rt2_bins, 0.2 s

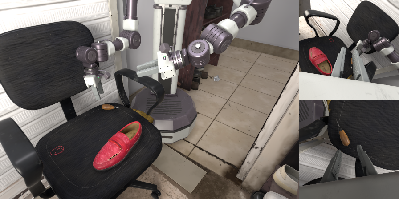R 416 -354 570, 0 12 -99, 100 -3 -1, 44. L 574 -139 803, -1 -94 -35, -97 -8 24, 21. Camera 1163 -66 1119, -80 -3 -60, -5 100 2

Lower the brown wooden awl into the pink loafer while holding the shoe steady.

0 128 128 125 130 131 130 148 128 128 128 128 128 128 204
